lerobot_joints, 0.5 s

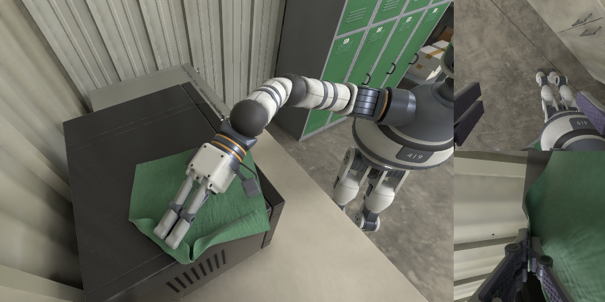R joints 140 56 64 51 -96 -42 107, 603 -584 302, 88 -33 -34, -32 12 -94, 2. L joints 170 29 46 79 -35 -104 32, 338 221 272, 1 0 -100, 0 -100 0, 120. Torso joints 436. Camera 702 -455 662, -60 -20 -77, -28 96 -3
{"right_j1.pos": 139.9, "right_j2.pos": 55.9, "right_j3.pos": 64.4, "right_j4.pos": 50.9, "right_j5.pos": -96.2, "right_j6.pos": -42.1, "right_j7.pos": 107.3, "right_grip.pos": 2, "left_j1.pos": 170.1, "left_j2.pos": 29.0, "left_j3.pos": 45.6, "left_j4.pos": 78.9, "left_j5.pos": -35.2, "left_j6.pos": -104.4, "left_j7.pos": 32.5, "left_grip.pos": 100, "t1.pos": 435.8}

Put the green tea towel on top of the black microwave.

{"right_j1.pos": 133.4, "right_j2.pos": 53.1, "right_j3.pos": 73.8, "right_j4.pos": 42.0, "right_j5.pos": -75.2, "right_j6.pos": -43.0, "right_j7.pos": 80.2, "right_grip.pos": 0, "left_j1.pos": 170.0, "left_j2.pos": 29.0, "left_j3.pos": 45.6, "left_j4.pos": 78.9, "left_j5.pos": -35.2, "left_j6.pos": -104.4, "left_j7.pos": 32.5, "left_grip.pos": 100, "t1.pos": 435.8}
